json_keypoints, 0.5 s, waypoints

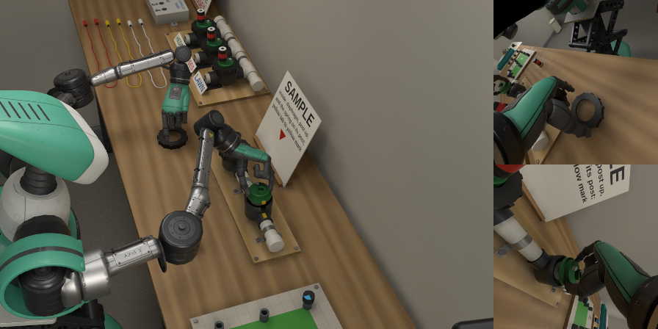R 627 41 113, 4 -57 -82, 100 6 1, 30, tips 15 16 124, 15 76 125, 6 45 63, -10 43 56, -22 41 51. L 467 414 52, 0 0 -100, 45 89 0, 62, tips 15 5 125, 15 -99 126, 6 -43 74, -10 -41 66, -21 -39 60. Base. Camera 230 -1069 1317, 22 69 -69, 96 -28 3
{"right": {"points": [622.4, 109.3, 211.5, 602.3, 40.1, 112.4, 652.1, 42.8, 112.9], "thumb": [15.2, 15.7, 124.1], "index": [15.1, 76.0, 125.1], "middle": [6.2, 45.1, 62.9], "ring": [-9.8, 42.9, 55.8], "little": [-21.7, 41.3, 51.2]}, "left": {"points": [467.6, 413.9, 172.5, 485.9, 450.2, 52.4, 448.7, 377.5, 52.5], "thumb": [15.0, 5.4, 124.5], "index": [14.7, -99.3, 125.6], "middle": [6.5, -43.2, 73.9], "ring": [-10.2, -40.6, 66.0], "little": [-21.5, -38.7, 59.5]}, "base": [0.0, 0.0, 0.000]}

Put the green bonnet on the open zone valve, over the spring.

{"right": {"points": [622.7, 109.4, 195.7, 610.3, 40.6, 96.6, 644.8, 42.6, 96.9], "thumb": [16.4, 37.4, 120.1], "index": [17.5, 54.0, 120.1], "middle": [6.2, 44.3, 62.5], "ring": [-9.9, 42.3, 56.0], "little": [-20.9, 40.5, 51.8]}, "left": {"points": [467.4, 413.7, 172.4, 485.7, 450.2, 52.3, 448.4, 377.2, 52.4], "thumb": [15.1, 6.3, 124.8], "index": [14.9, -99.1, 124.8], "middle": [6.6, -43.1, 73.5], "little": [-21.3, -38.8, 60.1]}, "base": [0.0, -0.1, 0.000]}
